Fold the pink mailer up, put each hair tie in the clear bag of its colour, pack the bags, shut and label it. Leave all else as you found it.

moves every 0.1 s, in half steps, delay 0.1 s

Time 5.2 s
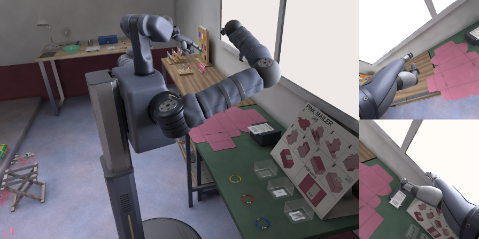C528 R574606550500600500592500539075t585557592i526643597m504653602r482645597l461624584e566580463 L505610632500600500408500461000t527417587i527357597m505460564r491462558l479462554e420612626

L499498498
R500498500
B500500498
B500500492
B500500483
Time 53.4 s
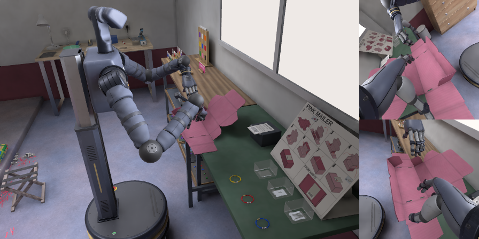C528 R506679563472594518551499586070t515504625i524589626m506589625r490540566l479539560e459661477 L502673629500600500478500598096t516529613i521378614m504378615r488378612l472385594e439657690

R490516480509524507500 L501512474t500493505i500512508m500512508r500512508l500511508
R491516482509524507500 L501512474t500495503i500513508m500512507r500512507l500509506
R492516484507524508500 L502512476500498500500t500497502i500512506m500512505r500512505l500509506
R491516485507522508500 L502512476t500497502i500513504m500512503r500512503l501507504
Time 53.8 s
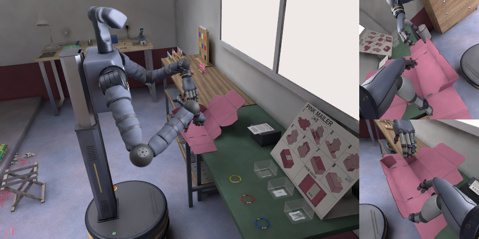C528 R505682560471592528564497577070t515504625i524589626m506589625r490540566l479539560e450662472 L503675624500600500477500597096t515521618i521390622m504391624r488390620l472396602e440659687

R490516483509522507500 L502512476t500494503i500513502m500511501r500510501l501506503
R491516482509524507500 L503512477t500492504i500509500m500512500r500513500l500504502
R491516482507524508500 L502514480500498500500t500487505m500511500r500512500l500507503
R490516483507522508500 L501520486t500488503i500507499m500512500r500512500
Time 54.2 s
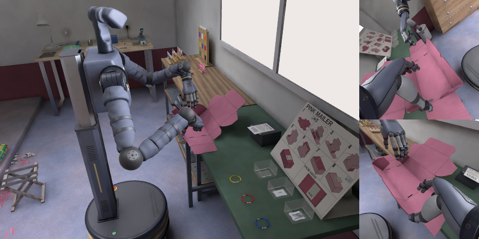C528 R503686557472588538577496564070t515504625i524590626m506589625r490540566l479539560e440662468 L503678619500600500476500597093t515514622i521407626m504406625r488405621l472403606e441661685

R490516483509522507500 L500524496t500490502i500510500m500512500r500512500l500508503
R490516483509522507500 L500536500t500491500i500511500m500506500r500505500l500509501
R490516483507522508500 L500550500t500489500i500504500m500505500r500505500
R491518485507524508500e451510504 L500560500t500490500i500504500m500503500r500503500l500504500
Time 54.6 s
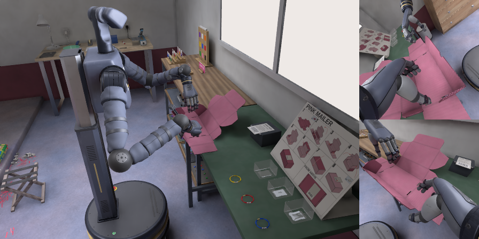C528 R500689553475584548587497550070t515504625i524590626m506589625r490540566l479539560e430662467 L503685618500600500476500597068t515500625i521418626m504417625r488417622l472414609e439663684

R491518485509524507500e449512508 L500560500t500490500l500502500
R493516488506520506500e457510510 L498556501t500498500i500501500m500501500
R497516495506516506500e471510513 L498550501t500489499i500507499m500504499
R503518510505512504500e485518518 L500544500t500497500i500501500m500501500l500501500
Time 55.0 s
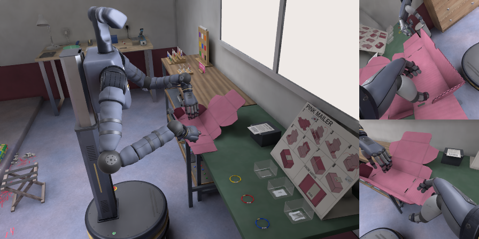C528 R499692551480580556594499535070t515504625i524590626m506589625r490540566l479539560e420665469 L503697618500600500476500597056t515491625i521420626m504420625r488420622l472417609e435667682

R511520522502508503500e502524522 L500538500t500496500
R516520530500504500500 L500532500
R517520536 L501532502
R515514528500500500500 L499536503t499498500i500497500m499498500
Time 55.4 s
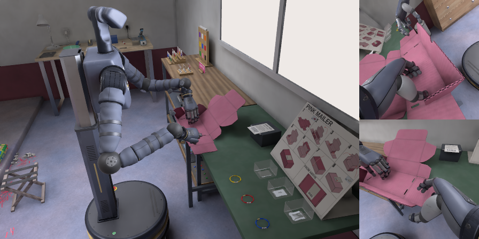C528 R501697556482579559595500530070t515504625i524589626m506589625r490540566l479539560e423670475 L503703617501600500476500597050t515488625i521423625m504422625r488420622l472418609e434668681

hold
R507504503 Lt499496500i500495500
Lm500497501
Li500494501
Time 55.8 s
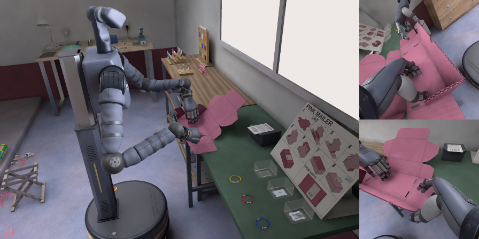C528 R502698558482579559595500530070t515504625i524590626m506589625r490540566l479539560e424671476 L503703617501600500476500597050t516488624i521423625m504422625r488420622l472418609e434668681

Lt499495500
R507500500 Li500494501
R510502501 Lt499495500i500493501
Lt498494500
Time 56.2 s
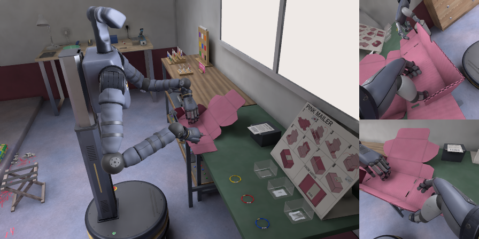C528 R503698558482579559595500530070t515504625i524590626m506589625r490540566l479539560e424671476 L503703618501600500476500597050t516487624i521423625m504421625r488420622l472418609e434668681

Li500493501m500497501
Li500492501
Lt498494500
R509500504 Lt498494500i500492501
R528492516 Lt498494500
R545486529 Li500491501m500498501
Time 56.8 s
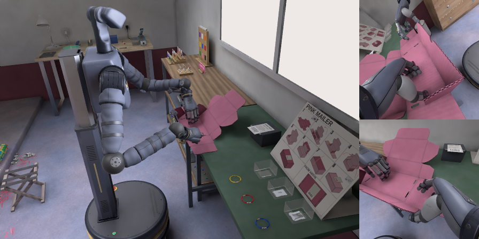C528 R504697559482579559595500530070t515504625i524589626m506589625r490540566l479539560e427672478 L503703618501600500476500597050t516487624i521422625m504420625r488420622l472418609e434668681

R550486537499500503500 L501536502501500502500t498493501m500498502
R548488541499498505500
R539492549498494508500t501502500
R526500559496492509500 Lt497493499i500491500
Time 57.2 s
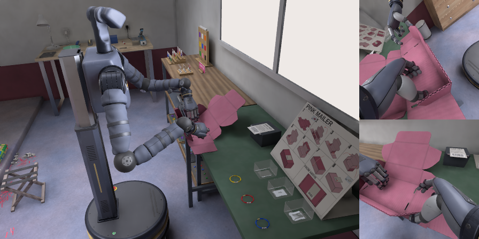C528 R513694567479578558595502531072t513502624i524590626m506589625r490540566l479539560e440676485 L503703618501600500475500597051t516486625i521421626m504421626r488420622l472418609e434668681

R510506564496492512500t503503500 Lt497493499
R497512560496490512500t504502500
R485516553497490514500t504503500 Lm499498501
R474522546497490514500 Lt496492499i500495500
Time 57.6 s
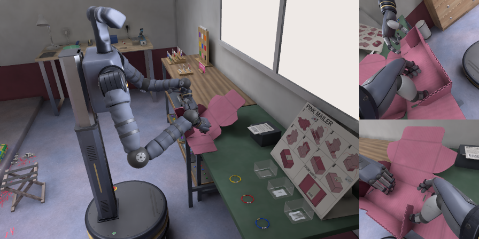C528 R513695580468578554592511538070t514504624i524590626m506589625r490540566l479539560e449678494 L503703618501600500475500597053t516487625i521417626m504421625r488420622l472418609e434668681

R469524535496490512500 L499536503i500496500
R476520519496494509500 Lt498494499i500497500m499499500
R511496491502506496500t501499500 Lt499492499i500502500m500502500
R541476464506514483500 Lt500488499i500506500m500503500
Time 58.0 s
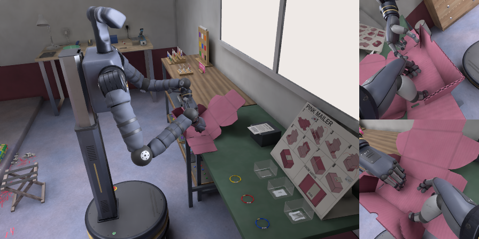C528 R507698585460576551589518543068t516506624i524590626m506589625r490540566l479539560e449679496 L503703618501600500476501597053t516487624i521417625m504420625r488420622l472418609e434668681

R547474439507518480500t500498500 Lt500484499i500508500m500504500
R541478424506516483500t499498500
R539474421505512485500t498499500
R545472427504508491500e492478460 Lt500485499i500506500
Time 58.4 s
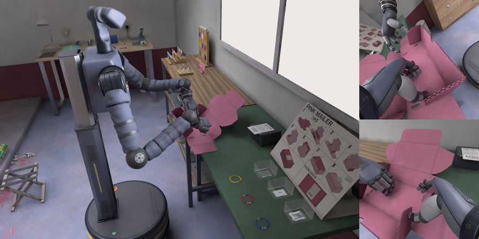C528 R517691569479579558595502531070t516504624i524590626m506589625r490540566l479539560e443675486 L503703618501600500476500597051t516487624i521418625m504424625r488420622l472418609e434668681

R555486439e512482477 Lt500488499m500499500
R563508453 Lt500491499i500504500
R570538469 Lt499492500i500503500m500498500
R571560486 Lt499494500
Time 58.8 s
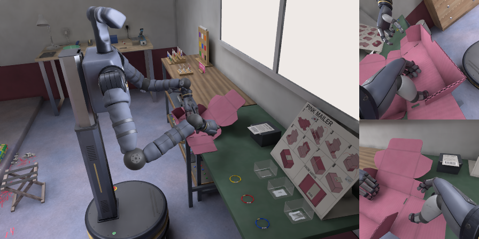C528 R527690559481578559595500530070t515505624i524590626m506589625r490540566l479539560e448672483 L503703618501600500475500597052t516488624i521418625m504424625r488420622l472418609e434668681

R555558507 Lt499493500
R533542524 Lt499491499i500503500
R498514536 Lt499489499i500504500
R472488538 Lt499488499
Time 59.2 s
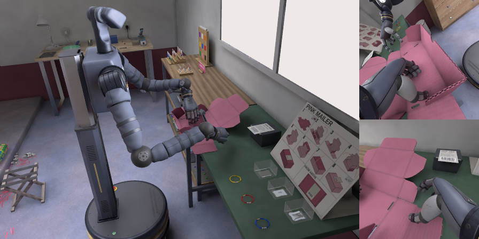C528 R536700560481578560595500530069t515505624i524589626m506589625r490540566l479539560e452674489 L503703617501600500475500597052t516488624i521419625m504423625r488420622l472418609e434668681

R457472526
R444472527m502498501
R439478539m504494501 Lt499488499
R442486556m505493502
